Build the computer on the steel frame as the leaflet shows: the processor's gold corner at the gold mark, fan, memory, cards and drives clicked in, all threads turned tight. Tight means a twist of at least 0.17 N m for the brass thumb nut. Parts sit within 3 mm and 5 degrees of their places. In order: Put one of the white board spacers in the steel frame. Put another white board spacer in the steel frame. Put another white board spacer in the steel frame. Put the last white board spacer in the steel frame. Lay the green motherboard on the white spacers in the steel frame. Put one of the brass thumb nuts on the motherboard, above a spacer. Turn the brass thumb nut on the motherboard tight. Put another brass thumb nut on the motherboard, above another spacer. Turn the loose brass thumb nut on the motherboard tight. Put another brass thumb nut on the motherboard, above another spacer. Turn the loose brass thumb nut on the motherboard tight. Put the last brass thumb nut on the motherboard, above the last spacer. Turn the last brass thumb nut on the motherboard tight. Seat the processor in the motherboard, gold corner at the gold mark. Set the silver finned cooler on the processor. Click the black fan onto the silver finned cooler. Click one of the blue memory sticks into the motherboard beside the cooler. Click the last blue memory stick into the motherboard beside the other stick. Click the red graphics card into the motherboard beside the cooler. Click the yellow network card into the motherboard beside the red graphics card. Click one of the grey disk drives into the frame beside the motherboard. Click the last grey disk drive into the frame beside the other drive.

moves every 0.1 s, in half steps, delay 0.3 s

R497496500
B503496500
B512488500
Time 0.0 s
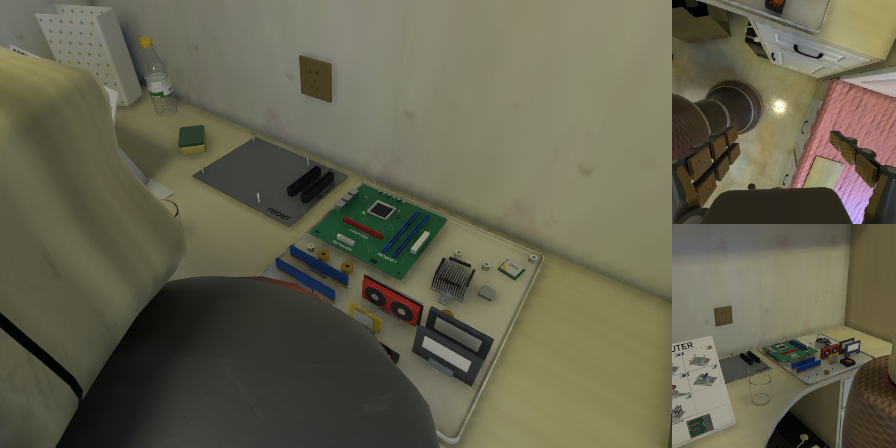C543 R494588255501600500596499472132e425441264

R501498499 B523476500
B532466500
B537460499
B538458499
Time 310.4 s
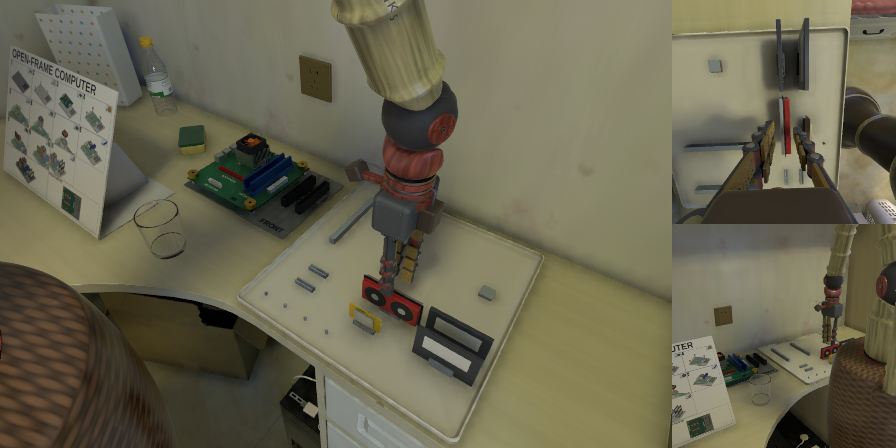C543 R522623355500600500442500419030e471467326

R499522499
R496516498500500500470
R499506499
R496502498
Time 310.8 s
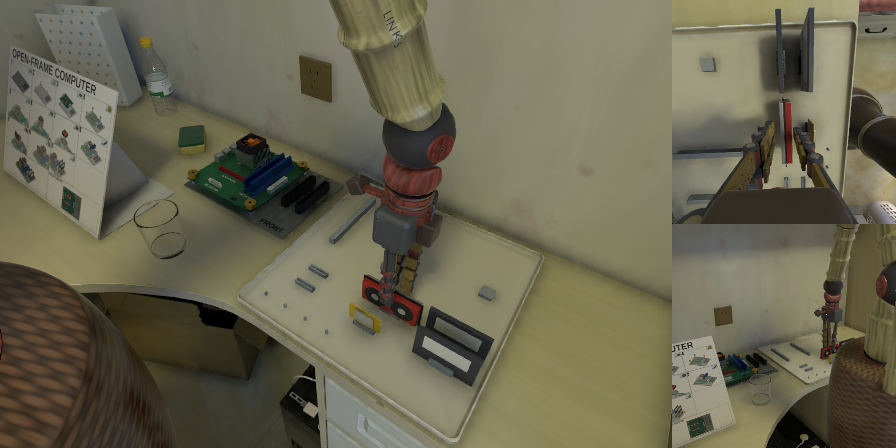C543 R522630355500600500442500419030e474471327

R499500499
hold
hold
hold
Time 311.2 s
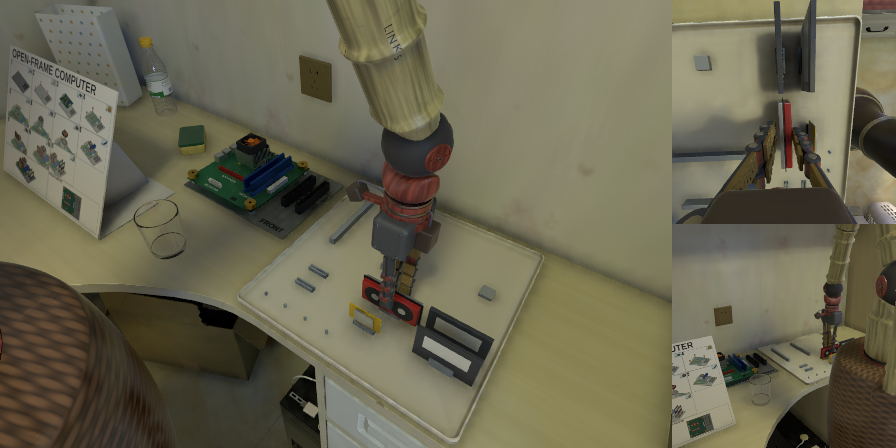C543 R522631355500600500442500419018e475472328

hold
R497476500
R493454504
R478442523
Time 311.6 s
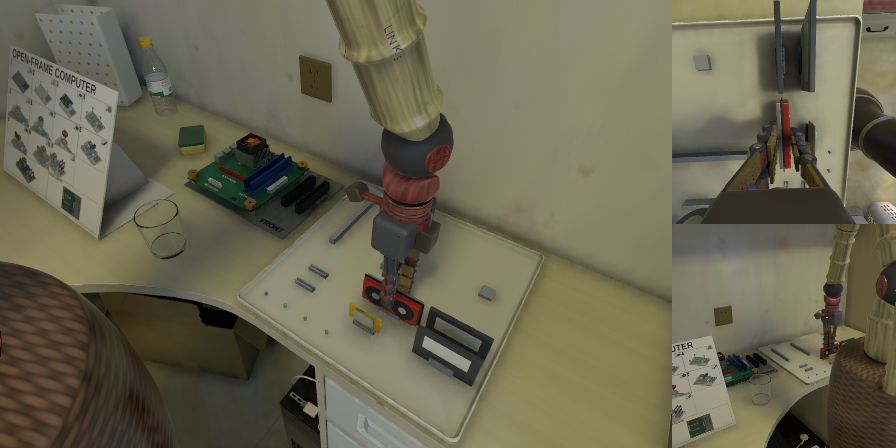C543 R522631355500600500442500419017e475473328

R457446545
R434462571
R419478587
R414488592
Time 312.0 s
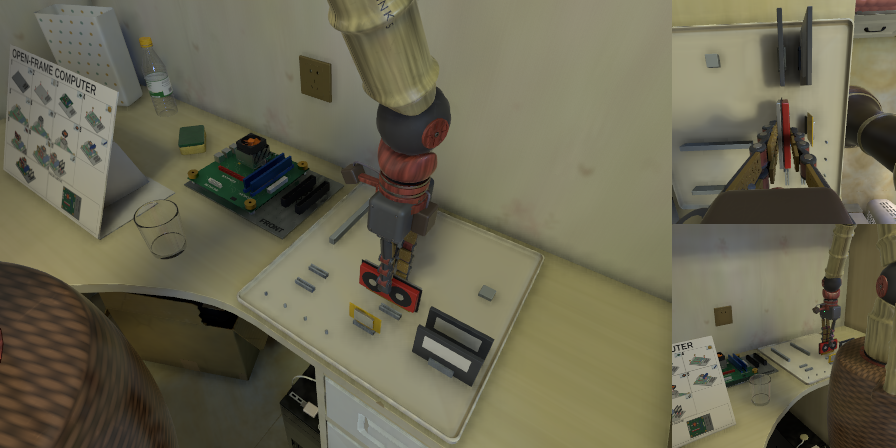C543 R518622360500600500442500419017e468465328

R414488592
R414486592
R415484594
R415486594
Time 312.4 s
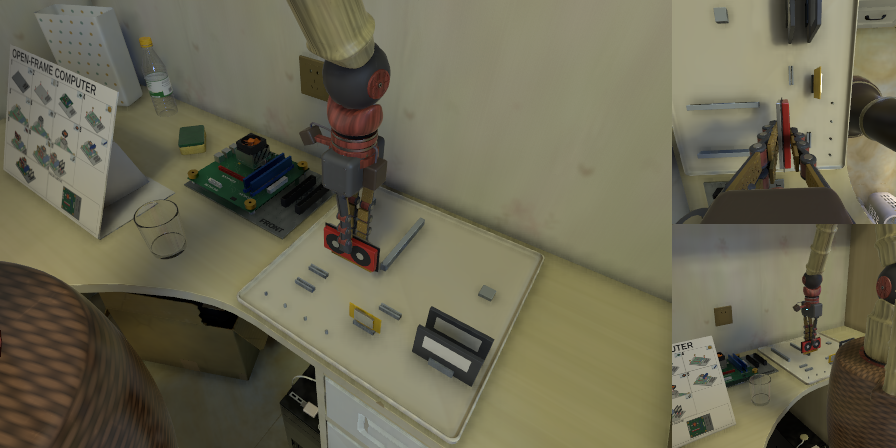C543 R503619376500600499442500419017e461463336

R415488594
R413488595500502500500
R413484595
R413486595
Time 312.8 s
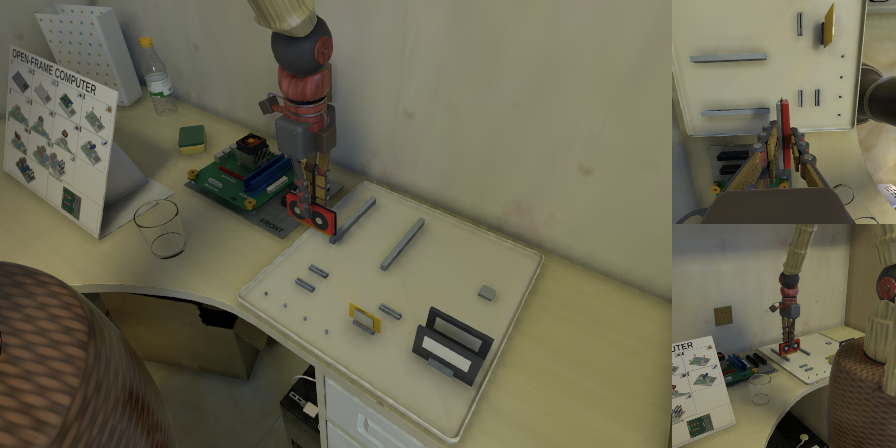C543 R483617398500600500442500419017e447463348

R415488594
R415486594
R415486594
R418486594
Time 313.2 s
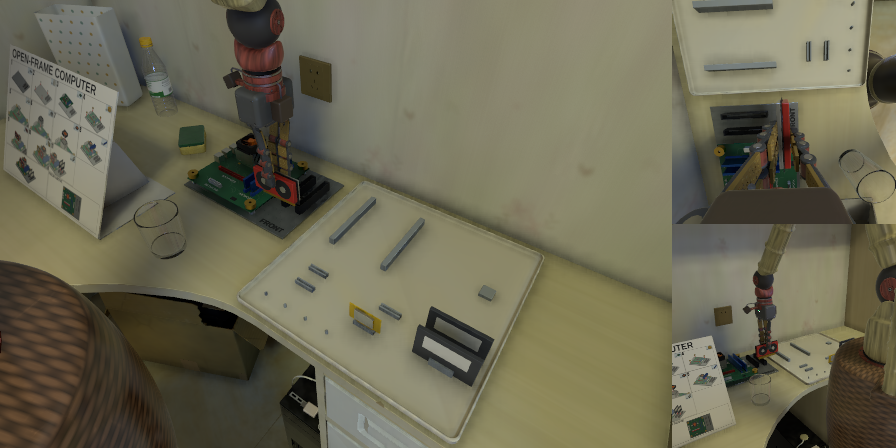C543 R467615416501600499441500419017e439464356

R422490590
R430500577
R442512567
R460528545
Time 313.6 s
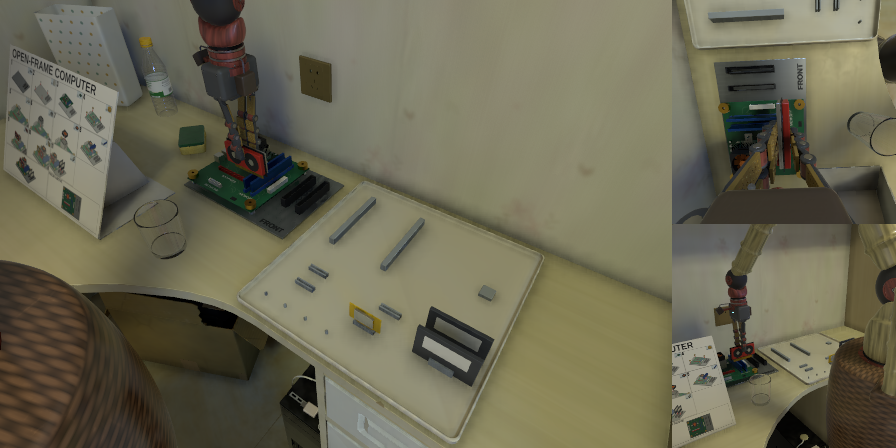C543 R449613436501600499441500419017e429467365

R478540526
R491540508
R500530500
R503514497
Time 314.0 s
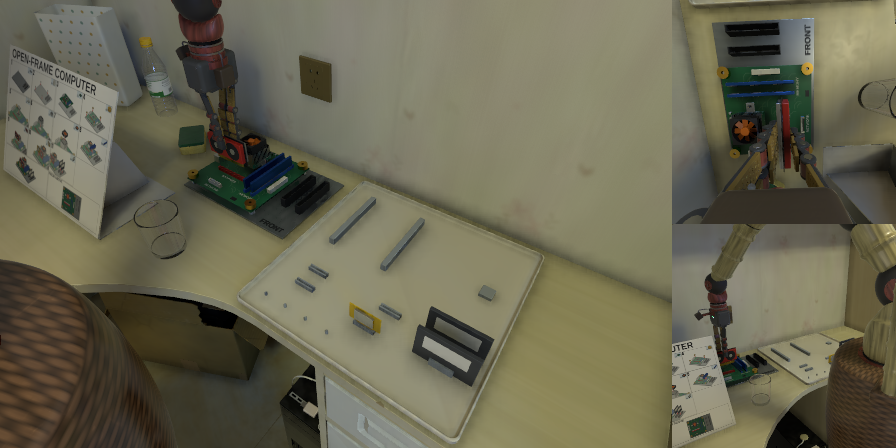C543 R438617449500600499441499419017e422474373

hold
hold
hold
hold
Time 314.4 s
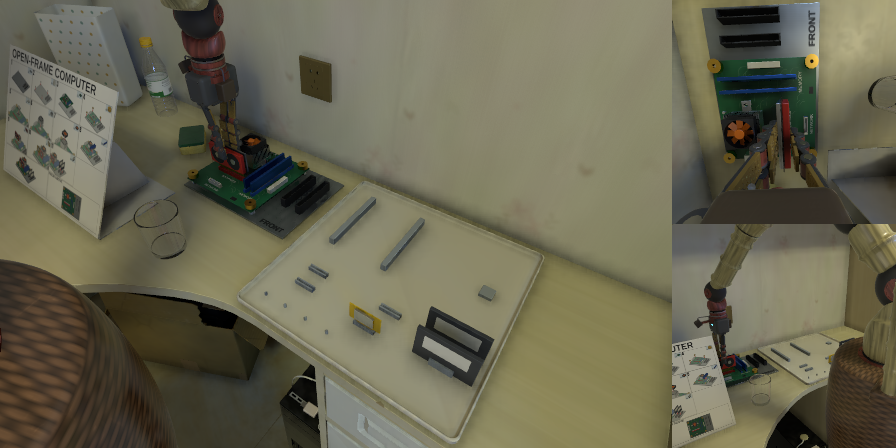C543 R437623450500600500441500419017e422479376

R503496497
R506496497
hold
hold
R500496497
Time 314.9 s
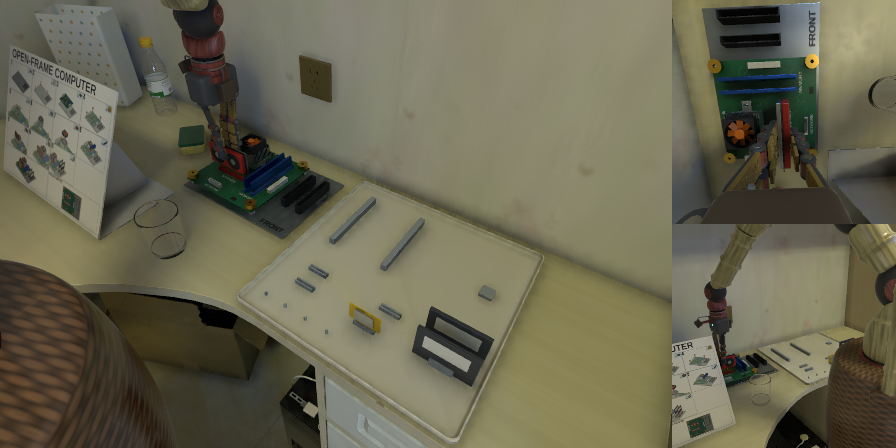C543 R438623450500600500441500419017e422479376

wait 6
R500498497503500500500
hold
R502498496
R500500497
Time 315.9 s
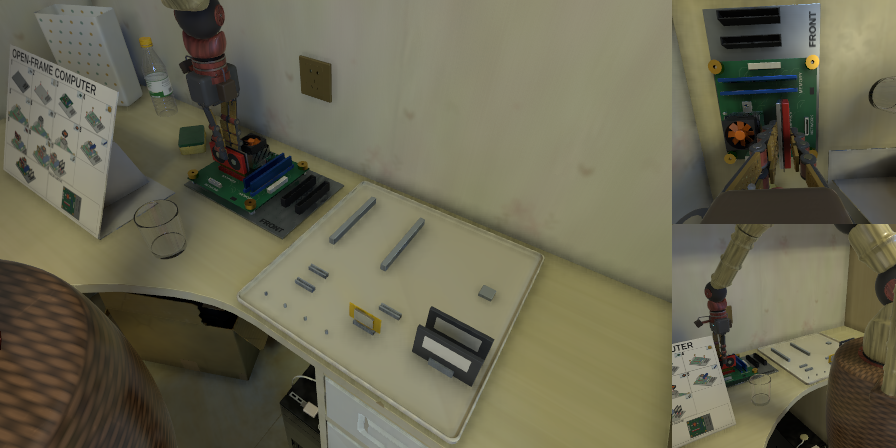C543 R438623450500600500441500419017e423479376

R500506497
R500508497
R502508496
R502510496
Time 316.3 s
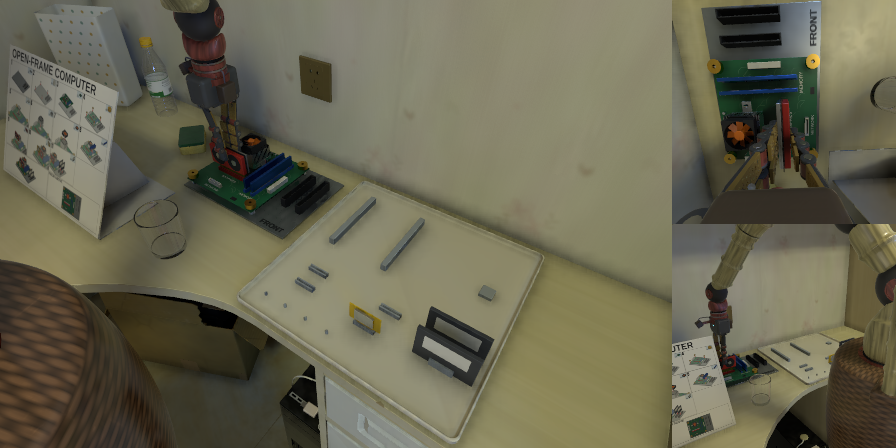C543 R438624449500600501441501419017e423480377

R502514496
R500516494
R502520493
R500524492
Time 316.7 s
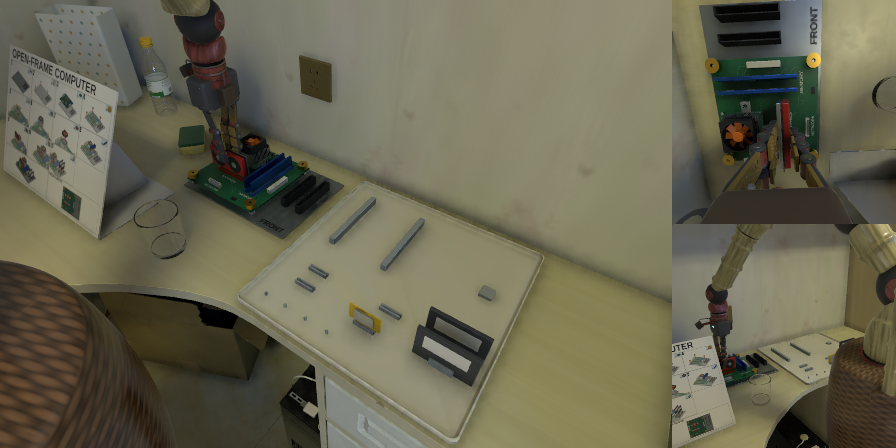C543 R438625449500600501441501419017e423481377

R500526492
R501530489
R501532489
hold
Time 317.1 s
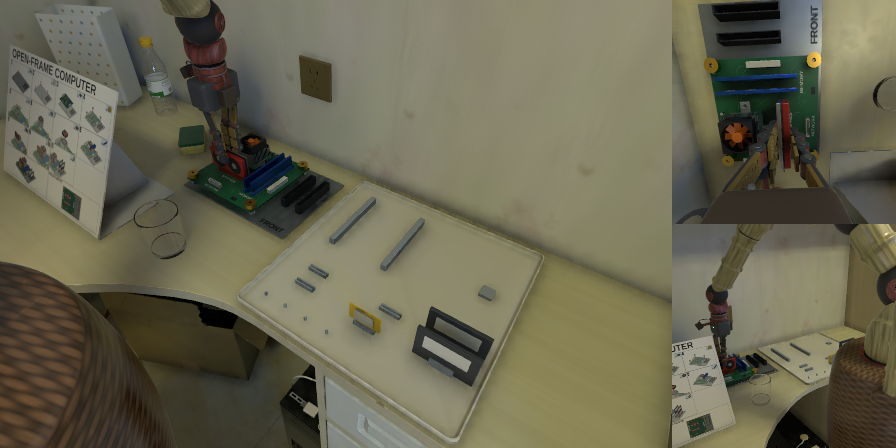C543 R438626449500600501441501419017e423481378

hold
R500514492
R500506494
R502498496
R501492499
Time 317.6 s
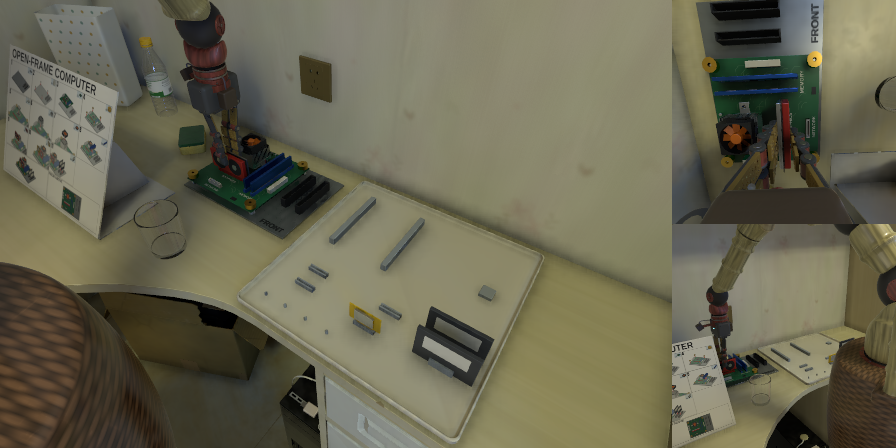C543 R438627449500600501441501419017e423482378

R501490499
hold
hold
R502494496501500499510
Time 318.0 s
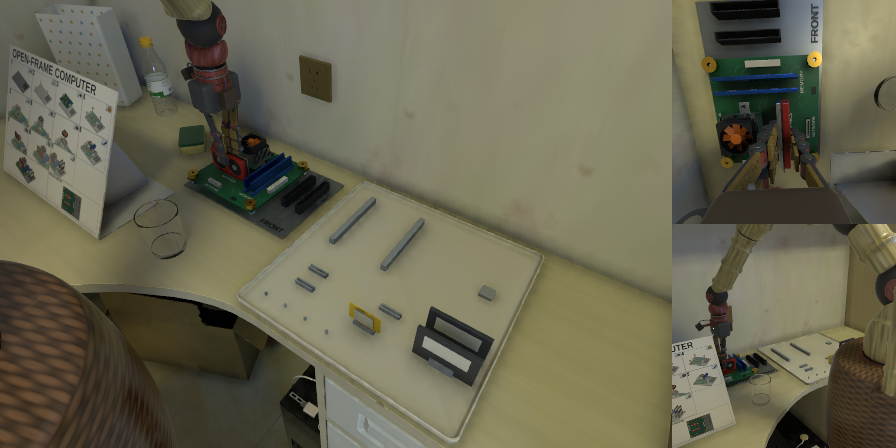C543 R438627449499600500441500419017e423481377

R502496496501500499509
hold
hold
hold
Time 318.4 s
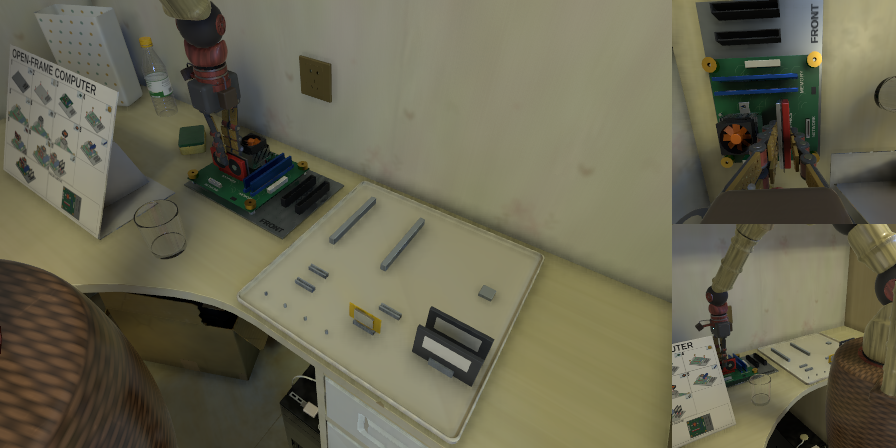C543 R438627449500600501441501419017e423481377

hold
hold
hold
hold
